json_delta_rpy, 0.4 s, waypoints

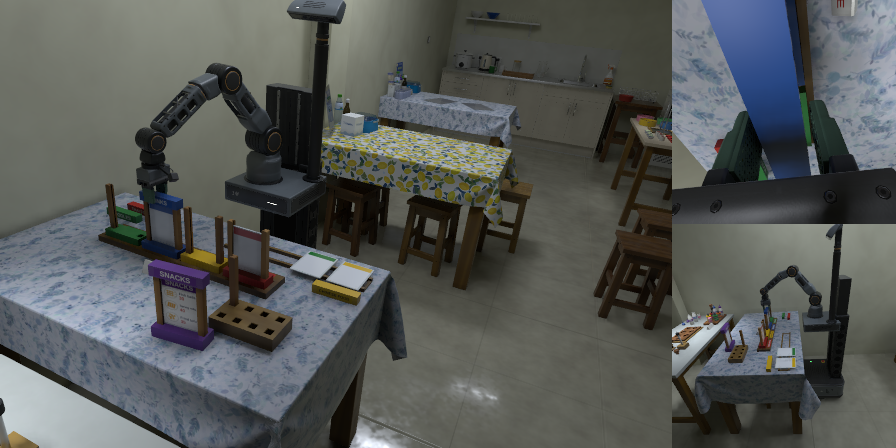R 544 -99 215, -1 0 -100, 100 2 -1, 44. Base. Camera 1617 1017 839, -83 -36 -42, -43 90 8

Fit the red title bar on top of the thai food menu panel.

{"arm": {"position": {"x": -0.6, "y": -1.4, "z": 25.4}, "grip": 0.53}}
